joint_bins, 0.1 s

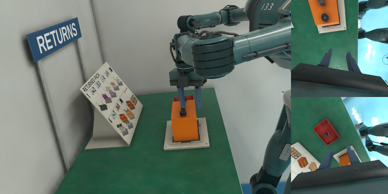R joints 62 74 -61 122 -95 95 -24, 366 -319 210, 0 0 -100, -94 34 0, 45. L joints 90 34 -94 116 88 -86 -30, 379 91 203, 0 -1 -100, -93 37 -1, 44. Torso joints 456. Base. Camera 365 1053 593, 16 -93 -34, -98 -11 -15

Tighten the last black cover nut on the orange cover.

127 128 127 128 127 127 128 104 128 137 127 134 128 128 151 103 130 128 128 128
